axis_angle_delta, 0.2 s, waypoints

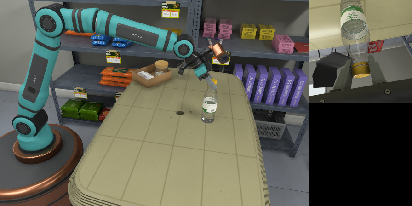R 794 -596 916, 50 -40 -77, 63 78 0, 31. Camera 54 -1248 1405, 46 71 -53, 84 -54 0

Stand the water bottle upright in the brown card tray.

position: 0.0 0.0 4.2; rotation: -0.86 0.50 0.10 0.1; gripper: 2.2
